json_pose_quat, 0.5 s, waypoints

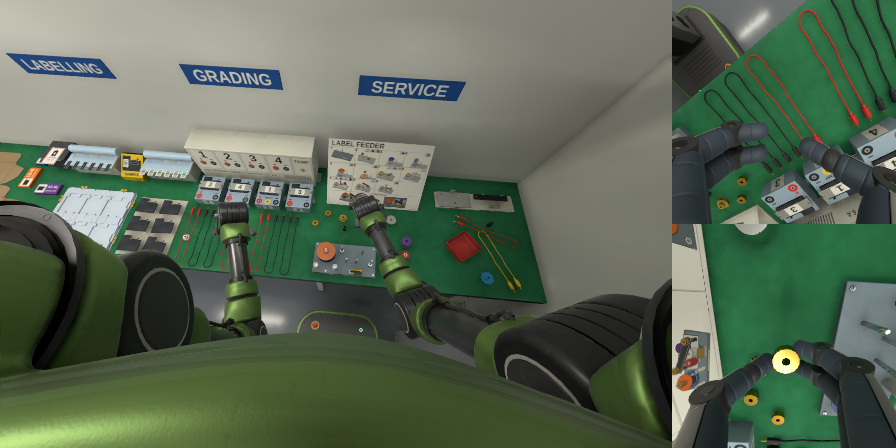R 547 -43 93, 0 0 -100, -99 -15 0, 18, tips 0 -18 144, 12 18 147, -12 17 146. L 425 379 168, 0 0 -100, 65 76 0, 28, tips 0 23 129, 12 -22 131, -12 -22 130. Base. Camera 94 7 1010, 42 4 -91, 10 -100 0
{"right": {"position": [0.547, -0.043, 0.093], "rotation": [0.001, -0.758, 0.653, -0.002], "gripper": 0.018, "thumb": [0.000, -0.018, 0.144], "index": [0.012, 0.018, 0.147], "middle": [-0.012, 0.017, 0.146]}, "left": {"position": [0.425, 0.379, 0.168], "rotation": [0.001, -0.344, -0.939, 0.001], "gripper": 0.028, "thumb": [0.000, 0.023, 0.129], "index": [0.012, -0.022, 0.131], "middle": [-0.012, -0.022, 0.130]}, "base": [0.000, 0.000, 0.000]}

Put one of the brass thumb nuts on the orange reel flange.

{"right": {"position": [0.461, 0.035, 0.128], "rotation": [-0.002, -0.828, 0.561, -0.001], "gripper": 0.004, "thumb": [0.000, -0.007, 0.140], "index": [0.012, 0.009, 0.144], "middle": [-0.012, 0.007, 0.143]}, "left": {"rotation": [0.002, -0.345, -0.939, 0.002], "middle": [-0.012, -0.021, 0.130]}}
